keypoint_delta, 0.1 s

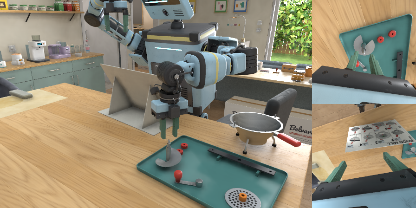R -189 56 1186, 0 100 0, 80 0 -60, 110. L 45 374 720, 0 100 0, 92 -1 38, 33. Base. Camera 498, 0 35 94, 100 0 0

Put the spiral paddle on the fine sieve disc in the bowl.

R500500500 L500502499 B500500500
